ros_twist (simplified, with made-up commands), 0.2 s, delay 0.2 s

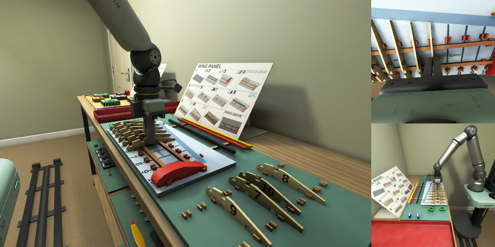R 458 41 47, 0 0 -100, -1 -100 0, 3. Camera 265 -420 250, 54 78 -30, 82 -57 1

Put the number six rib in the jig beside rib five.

twist: {linear: {x: 0.000, y: 0.000, z: 0.007}, angular: {x: 0.00, y: 0.00, z: 0.00}}
gripper: {position: 0.018}
